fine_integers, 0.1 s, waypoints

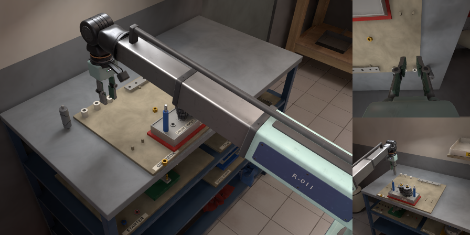R 851 58 164, 0 0 -100, -2 100 0, 25. Base. Camera 125 540 826, 50 -55 -66, -73 -68 1
85065,5810,16429,306,-31394,3,2502,0,0,0

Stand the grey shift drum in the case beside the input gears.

89375,8618,15535,311,-31452,-40,2501,-5,4,-1
